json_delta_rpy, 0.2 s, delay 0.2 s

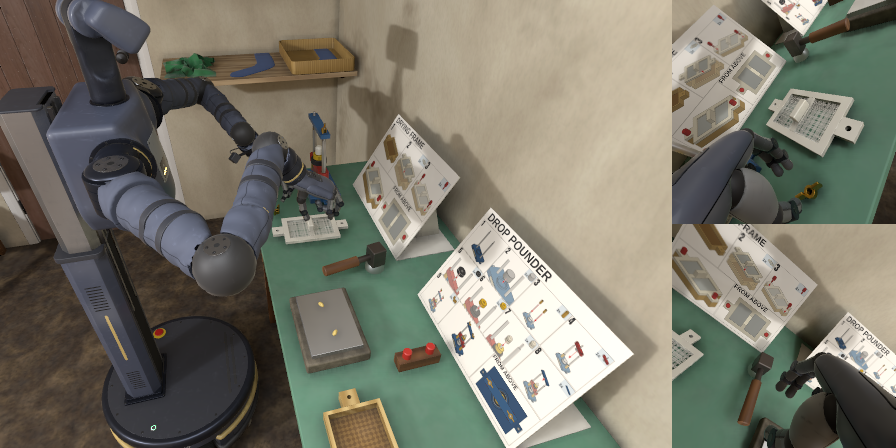R 472 -199 232, 0 0 -100, 100 0 0, 41, tips 15 19 125, 24 74 125, 6 75 126, -10 41 66, -21 39 59. L 417 148 68, 0 0 -100, -86 52 0, 33, tips 14 -23 125, 24 -71 125, 6 -71 125, -10 -40 67, -21 -39 60. Base. Camera 279 -995 837, 23 76 -61, 96 -27 2

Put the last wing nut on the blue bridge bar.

{"right": {"grip": 0.42}, "left": {"position": {"x": 0.3, "y": 0.5, "z": -0.2}}}
